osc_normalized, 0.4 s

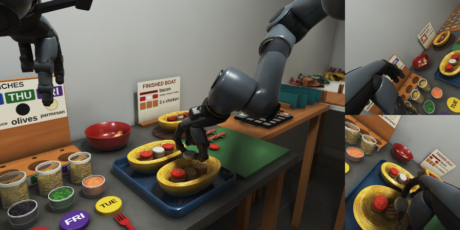R 390 51 92, 0 0 -100, 97 -24 0, 17, tips 17 23 108, 26 68 109, 6 45 63, -13 42 57. L 481 336 299, 16 -8 -98, -86 47 -17, 75, tips 17 -1 124, 28 -93 125, 6 -92 125, -13 -40 66. Base. Camera 15 506 392, 66 -68 -31, -72 -70 1

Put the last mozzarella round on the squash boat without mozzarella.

[-0.008, -0.012, -0.190, -0.015, -0.002, 0.000, 0.96, 0.000, 0.000, 0.000, 0.000, 0.000, 0.000, 0.000, 0.000, 0.000, 0.000, 0.000, 0.000, 0.000, 0.000, 0.000, 0.000, 0.000, 0.000, -0.56, 0.000, 0.000, 0.000, 0.000, 0.000, 0.000, 0.000, 0.000, 0.000, 0.000, 0.000, 0.000, 0.000, 0.000, 0.000]
